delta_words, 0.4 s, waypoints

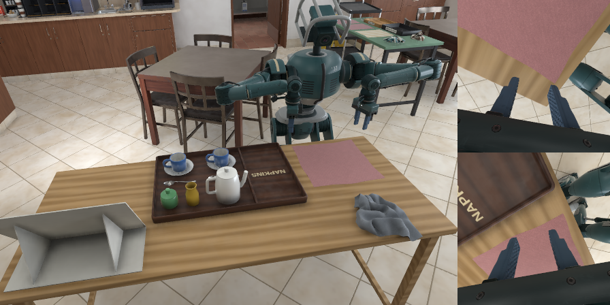R 261 708 1248, 0 100 -1, 14 1 99, 45. L 600 727 1285, 0 100 1, -43 -1 90, 44. Base. Camera 863, -2 56 83, 100 4 0

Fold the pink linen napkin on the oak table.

R right 45 down 108 away 42 ccw 16 tipright 1 L left 4 down 88 away 45 cw 17 B500500500
